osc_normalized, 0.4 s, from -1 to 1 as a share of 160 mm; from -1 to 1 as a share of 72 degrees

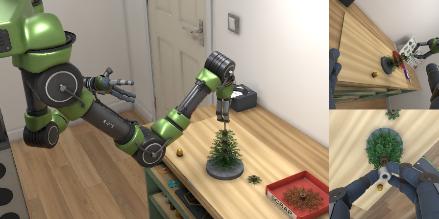R 652 -109 234, 0 0 -100, -70 -71 0, 10, tips 0 -15 145, 12 12 147, -12 12 147. L 448 288 222, 81 -54 -22, -19 -61 77, 126, tips 0 75 145, 12 -74 147, -12 -74 147. Base. Camera -57 -1266 1005, 34 81 -48, 91 -41 -6

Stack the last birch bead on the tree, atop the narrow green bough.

[0.000, 0.003, -0.198, 0.000, 0.000, 0.000, 1.00, 0.000, -0.031, 0.012, 0.000, 0.028, 0.010, 0.000, 0.029, 0.008, 0.000, 0.000, 0.000, 0.000, 0.000, 0.000, -1.00, 0.000, 0.000, 0.000, 0.000, 0.000, 0.000, 0.000, 0.000, 0.000, 0.000, 0.000, 0.000]
